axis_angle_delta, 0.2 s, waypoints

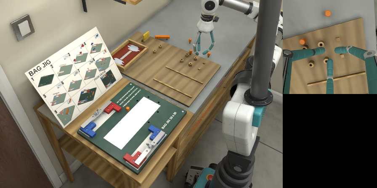R 400 -442 90, 0 1 -100, -65 76 1, 26, tips 0 -19 199, 17 10 199, -16 10 199. Base. Camera 56 705 1004, 36 -57 -73, -85 -53 -1

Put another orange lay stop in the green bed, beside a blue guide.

position: -2.2 -7.2 -0.2; rotation: -1.00 0.07 0.01 0.4; gripper: 2.6; thumb: 0.0 0.1 0.0; index: 0.0 0.0 0.0; middle: 0.0 0.0 0.0
